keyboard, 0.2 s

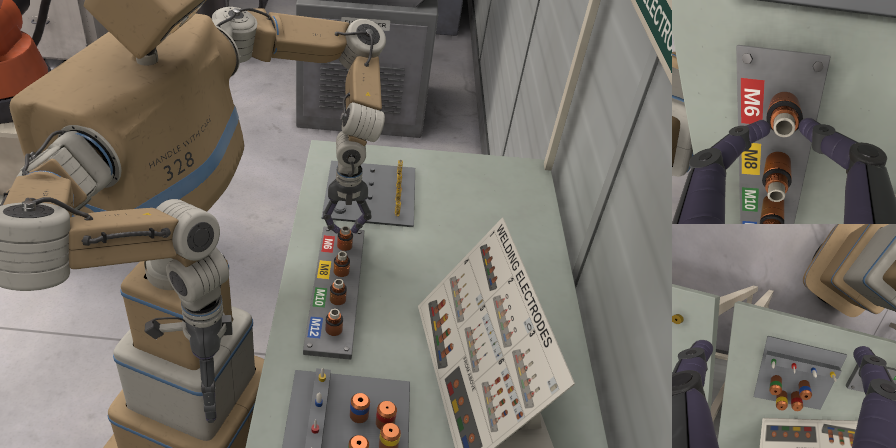R -168 970 724, 0 100 0, -12 0 99, 126, tips 0 -74 146, 0 74 147. L 65 1167 1311, -1 100 0, 100 1 5, 26, tips 0 22 146, 0 -20 147. Base. Camera 1245, 2 66 75, 100 -4 0

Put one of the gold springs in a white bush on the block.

L> r1 z2 index 0 1 0
